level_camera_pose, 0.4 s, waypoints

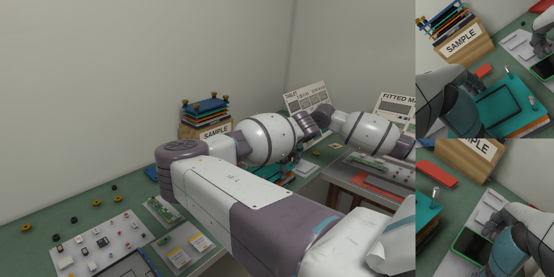R 358 589 1002, 0 100 -1, -66 1 75, 72, tips 21 12 154, 33 104 155, 9 104 155. L 228 541 822, -1 100 0, 66 1 -75, 103, tips 22 2 154, 34 -121 155, 9 -121 154. Base. Camera 1466, -1 44 90, 100 3 0
R590647500500600499434501575072t500500500i500500500m500500500 L557635456499600500566501425103t500500500i500500500m500500500 B500500500

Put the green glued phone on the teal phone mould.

Ri500501500 L557638456499600501566501425088t501484502i500509501m500508500
